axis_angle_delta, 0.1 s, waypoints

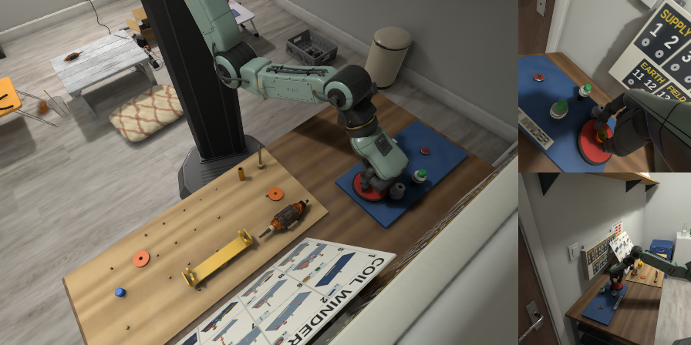R 608 369 62, 0 0 -100, 85 53 0, 0, tips 3 42 148, 35 69 150, 8 54 84, -13 50 74. Base. Camera 902 35 673, -54 9 -84, 23 97 -5

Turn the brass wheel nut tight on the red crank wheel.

position: 0.0 0.0 0.1; thumb: 1.1 0.3 -0.1; index: -0.7 -0.3 -0.2; middle: 0.0 0.0 -0.1; ring: 0.0 0.0 0.0
base: 0.0 0.0 0.0
